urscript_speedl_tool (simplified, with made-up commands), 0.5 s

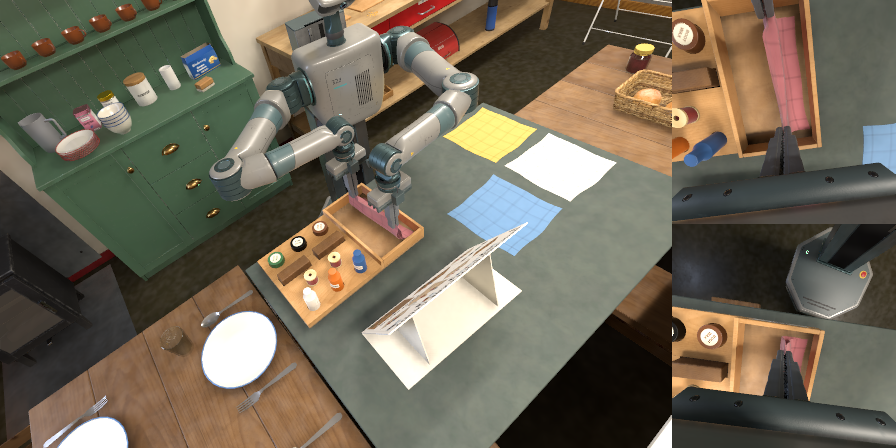R -113 891 902, 0 100 0, 79 0 61, 3. L 8 890 745, 0 100 1, 79 0 61, 3. Base. Camera 985, -15 75 65, 98 19 0

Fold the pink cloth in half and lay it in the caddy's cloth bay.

right: speedl(in_tool([-0.001, -0.062, 0.061, 0.00, 0.00, 0.00]), a=5)
right: rq_move(249)
left: speedl(in_tool([0.000, -0.061, 0.059, 0.00, 0.00, 0.00]), a=5)
left: rq_move(249)
set_base([0.000, 0.000, 0.000])
